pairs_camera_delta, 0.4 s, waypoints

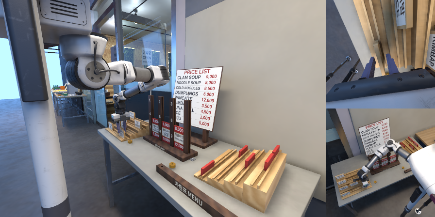R -279 150 1039, 2 98 19, 79 -13 59, 31. Base. Camera 391, -1 -98 -18

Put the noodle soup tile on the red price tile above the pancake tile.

position x=-1 y=+0 z=+0 rotation rx=+0.1 ry=+0.0 rz=+0.0 grip=-31 | base forward=+0 left=+0 turn_left=+0.0
